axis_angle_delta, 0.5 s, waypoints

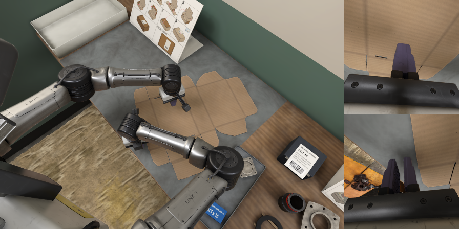R 367 -30 37, 0 0 -100, 68 -73 0, 12. L 590 -64 69, 0 0 -100, -79 62 0, 0. Base. Camera 193 -299 878, 38 23 -90, 48 -88 -2

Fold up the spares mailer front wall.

right position: 0.0 0.0 0.0
left position: 0.6 -1.3 -5.5; rotation: -0.01 -0.03 -1.00 5.2; gripper: 0.0
base: 0.0 0.0 0.0
